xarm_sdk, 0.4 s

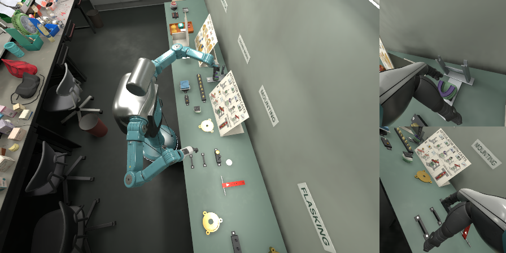R 417 -362 169, 0 0 -100, 82 57 0, 96, tips 15 -12 123, 21 106 124, 4 106 125. L 615 404 108, 16 -20 -97, -37 -92 13, 96, tips 15 12 123, 21 -103 125, 4 -106 125. Base. Camera 484 -647 1168, -6 44 -90, 100 6 -3
right.set_servo_cartesian([417.5, -362.1, 168.7, 180.0, -0.1, 124.4])
right.set_gripper_position(850)
right.move_thumb(15.1, -12.0, 123.1)
right.move_index(21.2, 105.7, 124.2)
right.move_middle(4.1, 106.3, 125.3)
left.set_servo_cartesian([615.4, 404.4, 108.1, 172.5, -12.6, -20.0])
left.set_gripper_position(850)
left.move_thumb(15.3, 11.8, 123.1)
left.move_index(20.9, -103.3, 125.0)
left.move_middle(4.4, -105.8, 125.3)
base.move(0.0, 0.0, 0.0)

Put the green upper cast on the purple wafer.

right.move_thumb(15.0, -12.0, 123.1)
right.move_index(21.2, 105.6, 124.3)
left.set_servo_cartesian([609.2, 389.9, 108.2, 172.6, -12.4, -22.4])
left.set_gripper_position(735)
left.move_thumb(15.3, 2.9, 124.1)
left.move_index(21.3, -93.9, 125.0)
left.move_middle(4.4, -94.7, 125.3)
